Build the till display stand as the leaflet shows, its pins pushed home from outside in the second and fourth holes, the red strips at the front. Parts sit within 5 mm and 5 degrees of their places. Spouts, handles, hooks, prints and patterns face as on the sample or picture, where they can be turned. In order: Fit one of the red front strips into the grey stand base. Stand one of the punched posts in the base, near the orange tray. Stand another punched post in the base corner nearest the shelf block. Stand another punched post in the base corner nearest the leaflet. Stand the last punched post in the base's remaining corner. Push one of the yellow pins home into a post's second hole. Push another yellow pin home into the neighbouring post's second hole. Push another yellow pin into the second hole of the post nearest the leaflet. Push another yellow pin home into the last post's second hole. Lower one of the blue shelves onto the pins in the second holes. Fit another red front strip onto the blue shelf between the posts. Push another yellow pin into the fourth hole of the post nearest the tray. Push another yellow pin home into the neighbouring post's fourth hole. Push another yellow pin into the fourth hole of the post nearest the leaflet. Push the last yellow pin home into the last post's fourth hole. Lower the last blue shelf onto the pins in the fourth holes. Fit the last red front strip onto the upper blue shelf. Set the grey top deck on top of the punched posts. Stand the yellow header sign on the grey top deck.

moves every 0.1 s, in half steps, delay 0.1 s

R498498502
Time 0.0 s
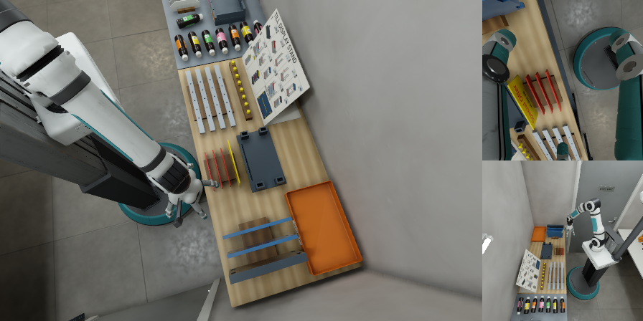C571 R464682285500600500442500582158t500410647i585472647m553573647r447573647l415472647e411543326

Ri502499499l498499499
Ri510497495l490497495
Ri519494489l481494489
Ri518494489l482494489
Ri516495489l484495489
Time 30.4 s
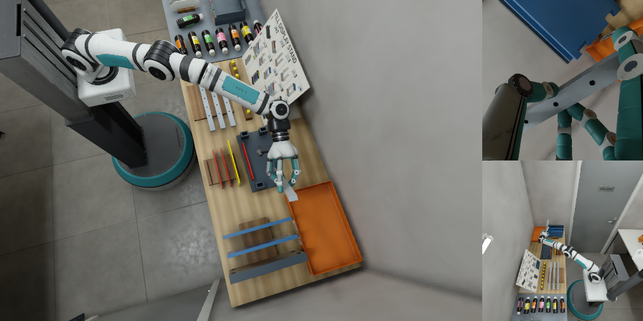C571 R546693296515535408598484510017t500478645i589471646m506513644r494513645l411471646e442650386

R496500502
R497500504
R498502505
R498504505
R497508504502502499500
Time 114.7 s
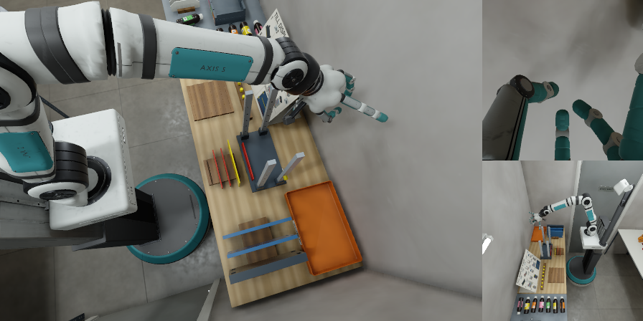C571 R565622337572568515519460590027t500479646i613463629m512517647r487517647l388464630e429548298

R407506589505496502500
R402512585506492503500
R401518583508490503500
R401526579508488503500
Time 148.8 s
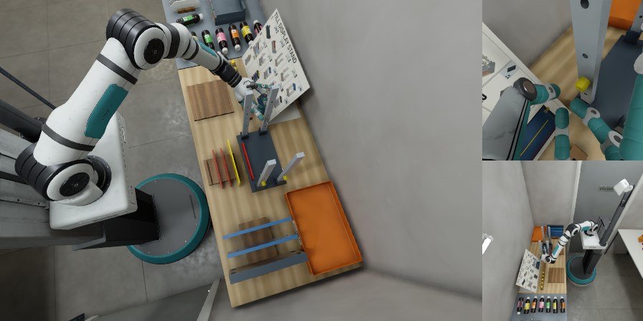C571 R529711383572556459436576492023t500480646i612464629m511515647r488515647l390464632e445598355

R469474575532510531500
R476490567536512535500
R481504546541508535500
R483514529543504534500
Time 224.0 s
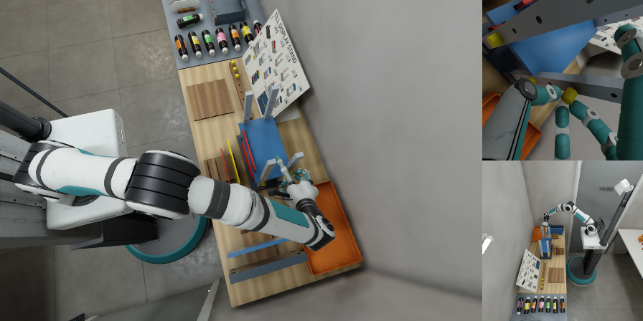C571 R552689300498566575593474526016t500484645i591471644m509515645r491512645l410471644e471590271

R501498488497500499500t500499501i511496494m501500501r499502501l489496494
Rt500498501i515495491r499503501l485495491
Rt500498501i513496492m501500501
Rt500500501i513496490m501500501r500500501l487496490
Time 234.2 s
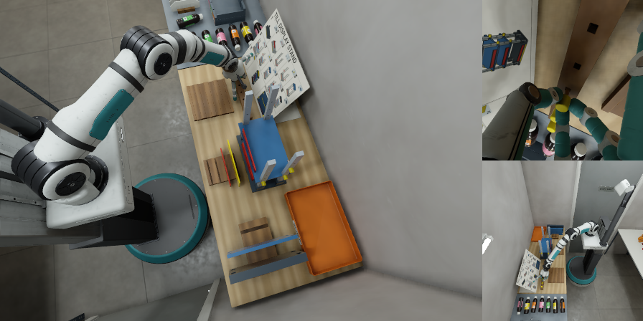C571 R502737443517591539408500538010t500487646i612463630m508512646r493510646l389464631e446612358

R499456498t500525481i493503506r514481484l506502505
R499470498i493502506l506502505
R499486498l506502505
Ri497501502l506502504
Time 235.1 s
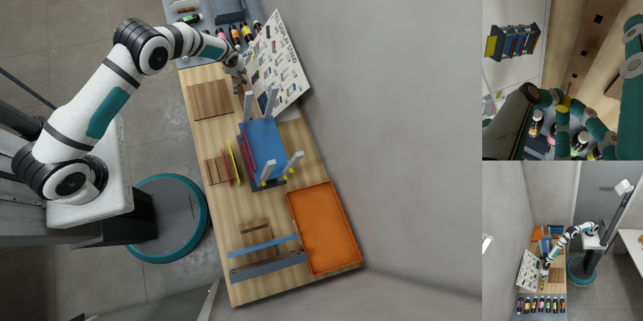C571 R502730443517591539408500538010t500488645i599468641m508512646r493510646l402468641e445606356

R523420474512514501500i497501502l505501502
R535398468514518501500i496501502
R545388465515518503500l503501501
R548390467515518508500i498501501l502501501
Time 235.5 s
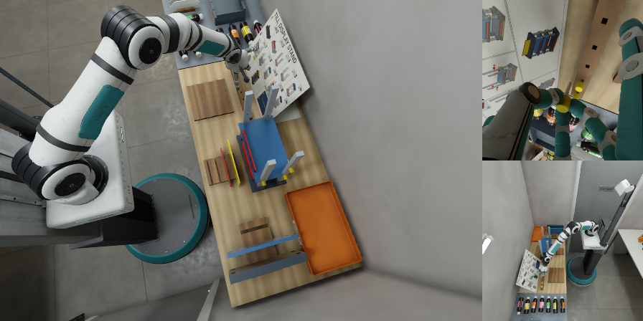C571 R508714439520587544412496547010t500488645i595469643m508512646r493510646l409470644e445593350

R551392468515518510500i498501501
R553392467514516513500
R554392464515512515500
R555394463514512517500
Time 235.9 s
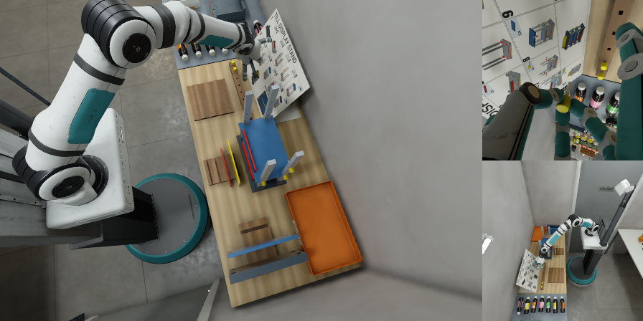C571 R519691432520584551420485558010t500488645i591470644m508512646r493510646l410471645e446580340

R556396461513512520500
R556396456512510523500
R551398448513510525500
R548402438512512527500
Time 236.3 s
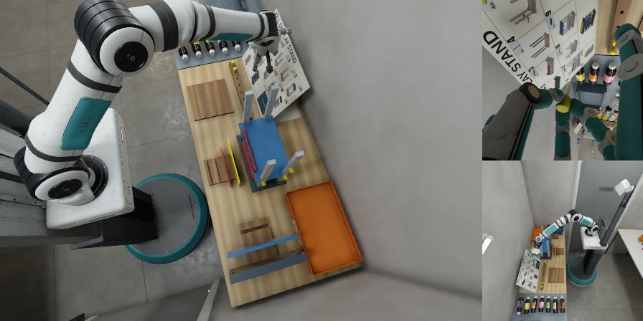C571 R532665423512580559430465562010t500488645i591471645m508512646r493510646l411471645e450574329

R542408425511514528500
R537420412511514528500
R530432400511514528500
R524440392509516529500
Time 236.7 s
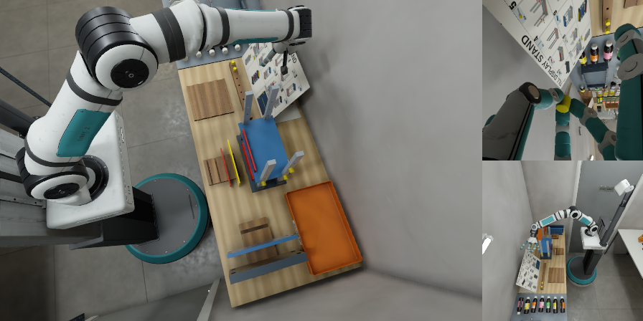C571 R540649409503577564444448565010t500488645i591471645m508512646r493510646l411471645e453572321

R519450388509518529500
R516460382508518528500
R512472378508516523500
R511478376507516521500
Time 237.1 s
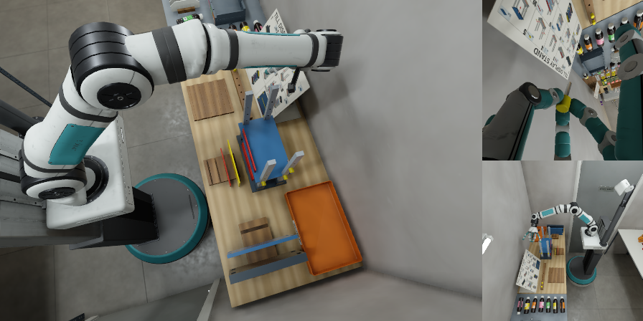C571 R545638385496572569465434567010t500488645i591471645m508512646r493510646l411471645e454568309

R508488375506516520500
R506492376507518517500
R503498374507520517500t500524483i499500500m487479483
R498502374505520518500
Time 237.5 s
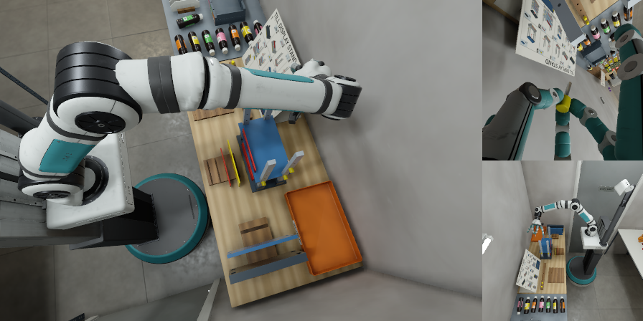C571 R547635359495568573484427566010t500488645i591471645m508512646r493510646l411471645e453564297

R495506376504520516500
R493510377502522517500
R490512376502526517500
R488514377501528515500
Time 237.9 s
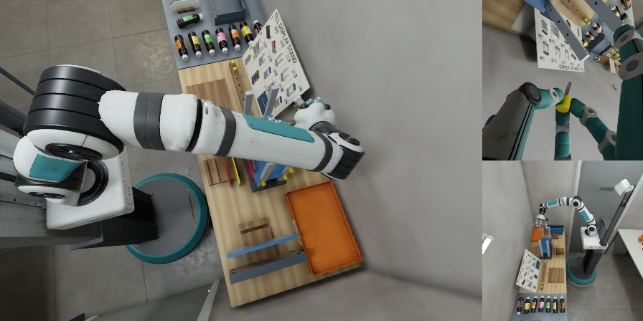C571 R547636332498564576505424564009t500488645i590471645m508511646r493510646l411471645e451562287

R485520379502528517500
R484528381501530520500
R485540388502532524500
R484554395503532528500
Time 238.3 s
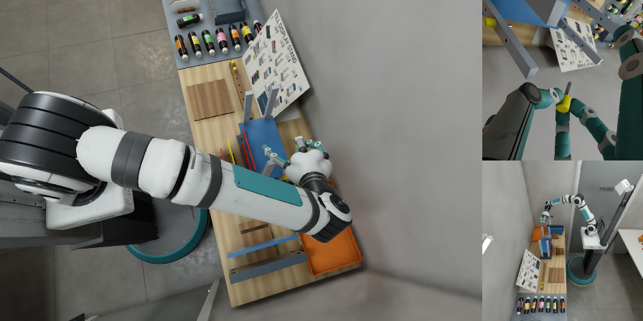C571 R545641305507563577529425559009t500488645i590471645m508511646r493510646l411471645e448561277

R479576414505534534500
R472592435504534541500
R466602462505530547500
R460604485504528550500
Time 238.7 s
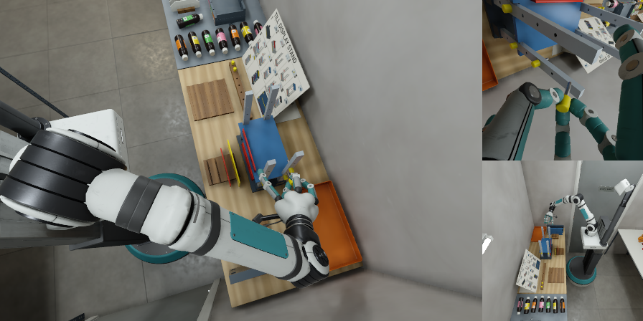C571 R540659285510563577564437543009t500488645i590471645m508511646r493510646l411471645e453567266

R461600507505526552500
R466590525506524549500
R475572529505518538500
R484550525503514528500
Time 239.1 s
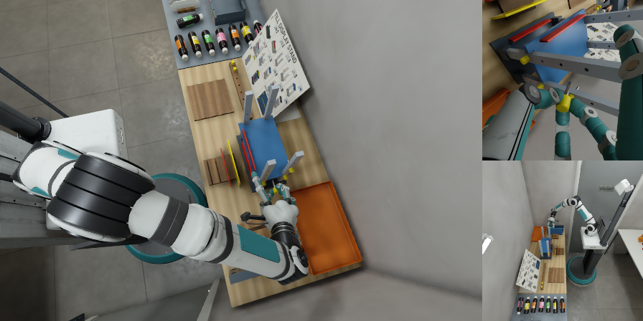C571 R533679286502562579588462528009t500488645i590471645m508511646r493510646l411471645e458574264

R491524514501508515500
hold
R497498499
hold
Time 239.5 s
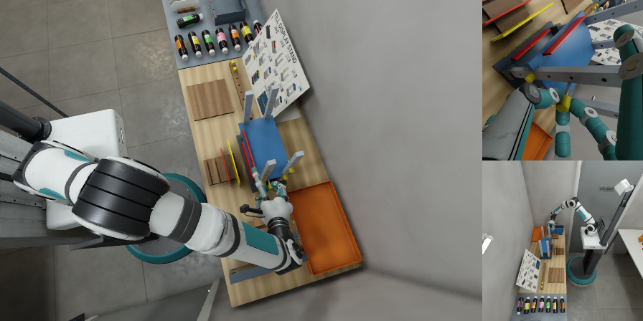C571 R531686290499561580594474522009t500488645i590471645m508511646r493510646l411471645e461577264

hold
hold
R496498502
R497498504
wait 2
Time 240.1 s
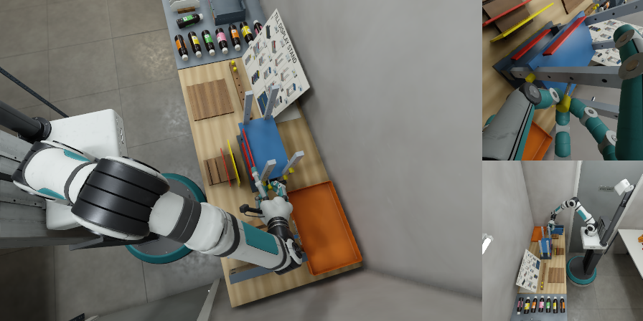C571 R531686290499561579594473522009t500488645i590471645m508511646r493510646l411471645e461577265

hold
R496498502
R495498503499500498500
R492498506499502498500
R491498509
R491498514
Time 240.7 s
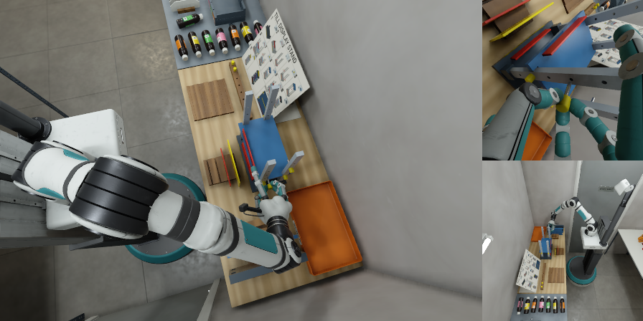C571 R530686291500561579594473521009t500488645i590471645m508511646r493510646l411471645e461576265

R494498514
R497502511
R498506505
R499510503
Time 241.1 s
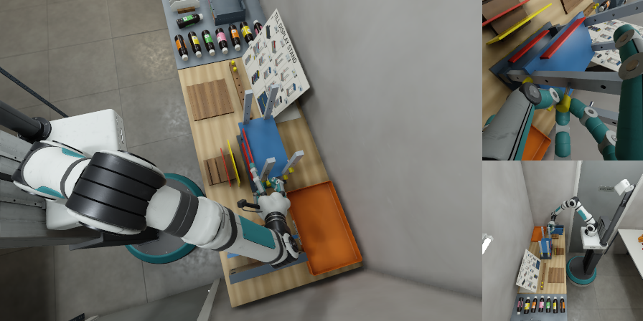C571 R529686293500561579594473521009t500488645i590471645m508511646r493510646l411471645e461576266

R500514504t501524483i499500500m487478482r513481484
R499514507
R498514508
R497512511
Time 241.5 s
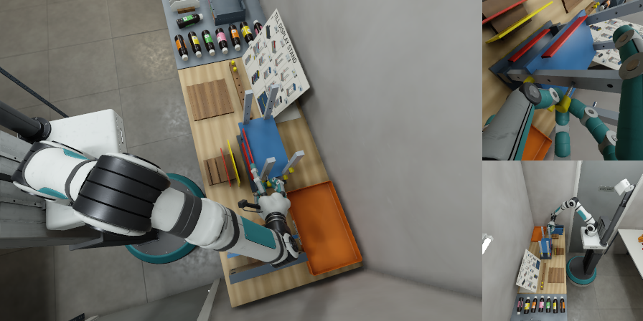C571 R530688293500561579594473521009t500488645i589471645m508511645r492510646l411471645e462577266

R496508514t501524482m488479484
Rt501524483m489479485r515482484
hold
hold
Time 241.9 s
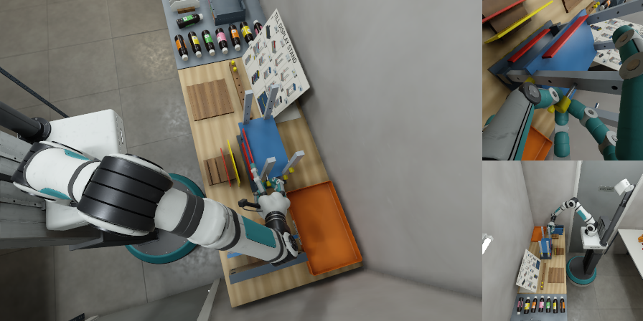C571 R530689294500560580594473521009t500487646i589471645m507511644r492509646l411471645e462578266

R493502513
R493502517
R491502521497500499500t501525482m490479486
R489502526
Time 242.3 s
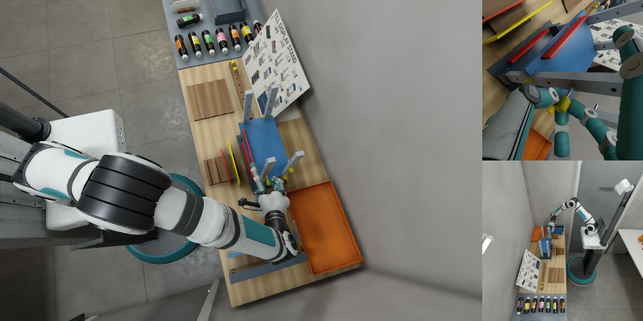C571 R530689295500561580594473521009t500487646i589471645m507511644r492509646l411471645e462578267

R488500529497500499500
R490500528496500500500t501519487m492484490r512486488
Rt500507496m497494497r504495496
R494502510t500499500m500499500r499500500
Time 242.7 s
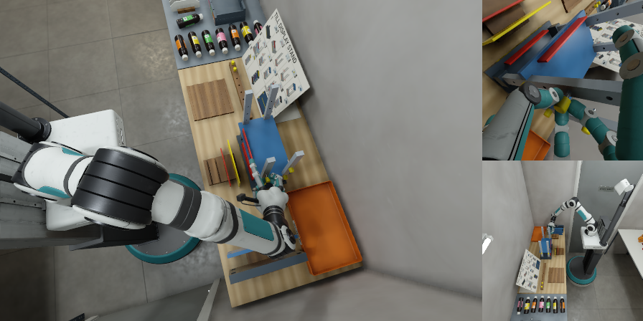C571 R529689298501562578594473521010t500488646i589471645m507511644r492509646l411471645e461575269

R496502500497498499500m501500500
R499500489t500499500m501500500r501500500
R502500478496496500500m501500499r501501499
R505500470491496500500t500498499i502500499m502501499r500502499l498499499
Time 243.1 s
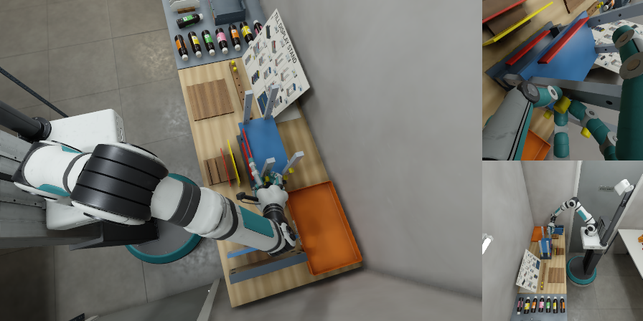C571 R529689298500563577594473522014t500485646i589471645m508513645r490510647l411471645e461575269

R506498469491496500500r499502499
R505498475494496501500
R501500486t500499501i508497496m501500501r499502501l492498496
Ri512496493m501501502r499502501l486496491
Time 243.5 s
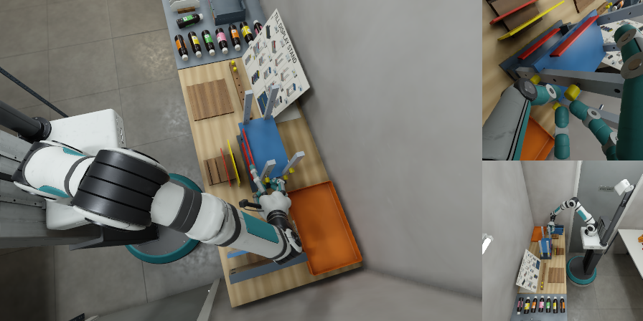C571 R530689292497567574593475527017t500483645i590471644m510514644r490512646l409470644e462577267

R496498500499500498500t500499501i516495490m501500502l485495490
Rt500501500i516495488m501501501r501500500l485495488
Rt500504500m499498500r503497500
R498498501t500505500m498497500l494498495
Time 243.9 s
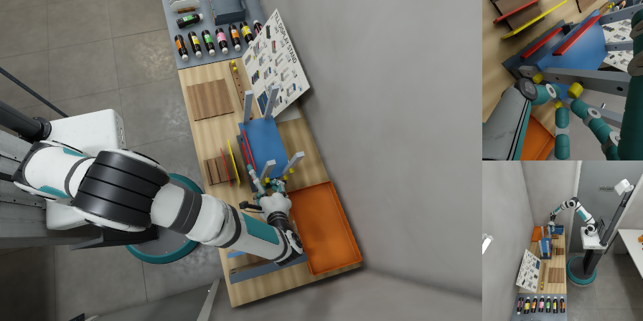C571 R530690291497568574593474527020t500482646i607465634m511515646r489514646l393465634e461576267

Rt500504500r503496500
Rt500505500m497497500r503496500
R498498501t500505500m497496500r503496500
Rt500505500m497496500r503496500
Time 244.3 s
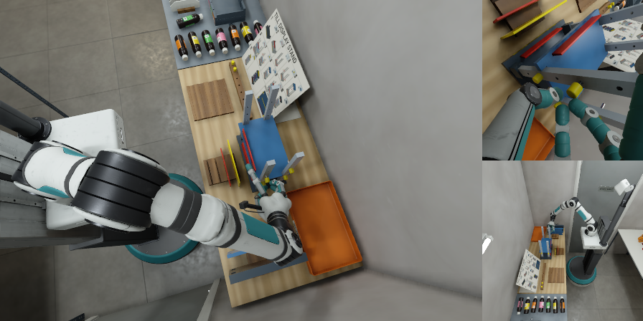C571 R530690291497568574593474527011t500488646i612464629m509513647r493510647l387463629e461576267

Rt500505500m497495500r504495502
Rt500505500m497495500r505495502
Rt500503500m496494500
Rm495493501r504496498
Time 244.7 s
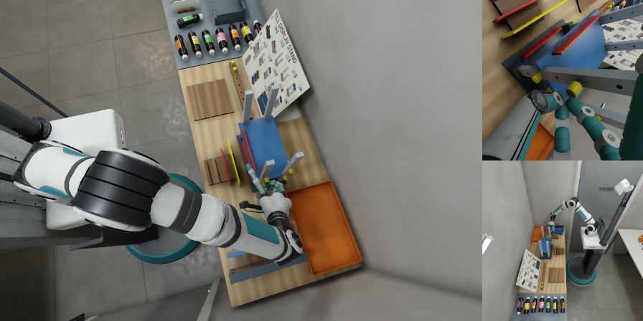C571 R530690291497568574593474527002t500494647i612464629m507509648r494506650l387463629e462576267

Rt500505497i498501502m495495496r506494496l503501502
R496498502i497501503r506495497l505501504
R496498509i497501503r506495497l504501504
R493498517i496501504
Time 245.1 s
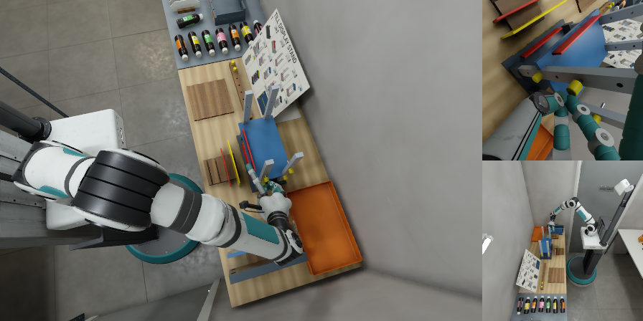C571 R530690292497568574593474527000t500495647i610464631m507507649r494506651l390464632e461576267

R491498521i495502504r506494496l505502504
R490498524t500505498l502501502
R488500529i498501502l501501501
R487500530i497501502m500496498r507495496l502501501
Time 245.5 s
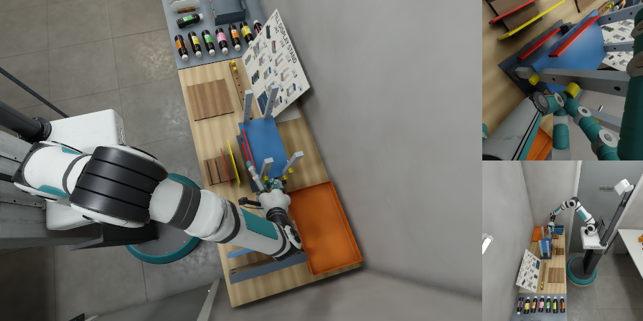C571 R530689294498568573593474527000t500495647i605466635m503507647r493505651l394466635e461575269

R490500524l501500501
R491500514t500504497i499500501r507495496
R496500497t500501498i503498497m503498500r505497498l498499498
R500500484t500496499i507497494m506501500r501502497l496499496
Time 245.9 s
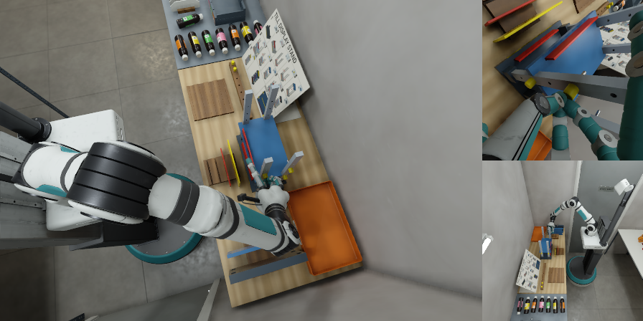C571 R529689296498568573593474526000t500495647i604466637m503507646r492504651l394465635e461574270

R504500478t500492499i507498494m506503500r497507498l493498494
R503498480t500493500i509497492m504503500r498506496l491497492
R501498488i507498494
R500498496i503499497r500503499l497499497
